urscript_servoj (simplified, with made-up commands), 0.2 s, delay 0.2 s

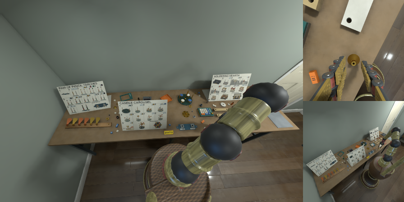R joints 75 24 38 86 0 33 7, 179 -547 54, 0 0 -100, -99 -14 0, 34. Torso joints 273. Base. Camera 43 157 938, 57 -22 -79, -36 -93 0
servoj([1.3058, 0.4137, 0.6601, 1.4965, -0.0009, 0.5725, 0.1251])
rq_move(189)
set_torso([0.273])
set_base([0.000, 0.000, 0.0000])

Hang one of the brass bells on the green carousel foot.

servoj([1.3064, 0.4181, 0.6625, 1.4946, 0.0007, 0.5653, 0.1237])
rq_move(194)
set_base([0.000, 0.000, -0.0004])
